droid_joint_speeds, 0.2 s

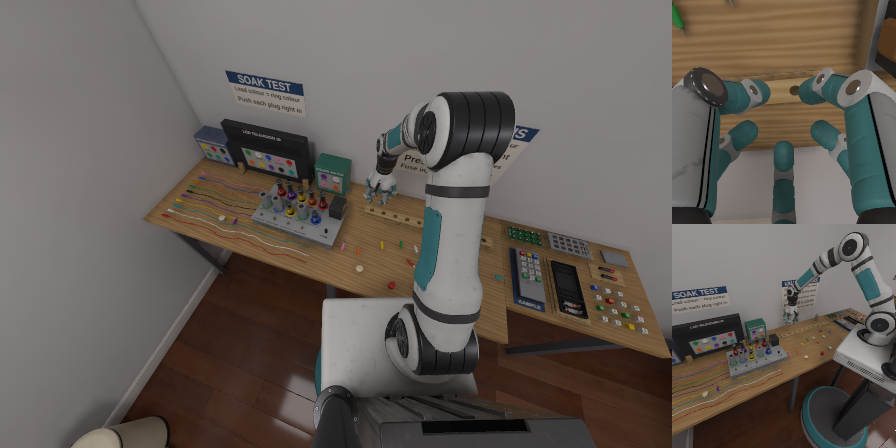R joints 0 34 101 0 44 -10, 605 4 204, 0 0 -100, 98 18 0, 45, tips 0 -31 147, 30 -10 147, 18 25 147, -18 25 146, -29 -9 146. Torso joints 779. Base. Camera 13 186 912, 55 -1 -84, -2 -100 0

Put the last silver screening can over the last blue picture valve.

[0.24, 0.04, -0.01, -0.01, -0.03, -0.11, 0.71, 0.000, 0.000, 0.000, 0.000, 0.000, 0.000, 0.000, 0.000, 0.000, 0.000, 0.000, 0.000, 0.000, 0.000, 0.000, 0.000, 0.000, 0.002, 0.00]
